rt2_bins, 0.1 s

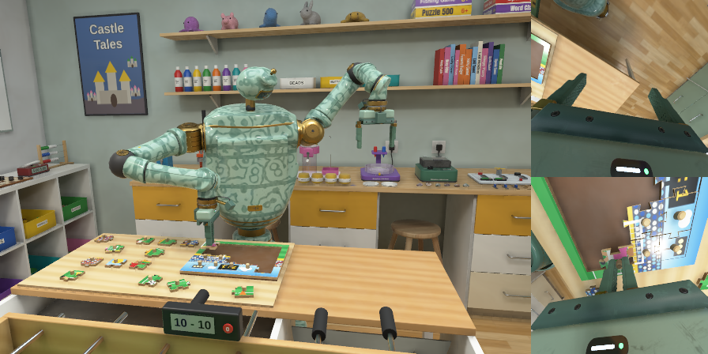R 396 -184 62, 0 1 -100, 95 -30 0, 10. L 354 415 359, 0 0 -100, 0 100 0, 110. Base. Camera 1690 -174 555, -97 14 -21, 15 99 -2

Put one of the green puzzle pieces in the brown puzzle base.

0 128 128 127 129 127 129 254 128 128 128 128 128 128 0 128 128 128
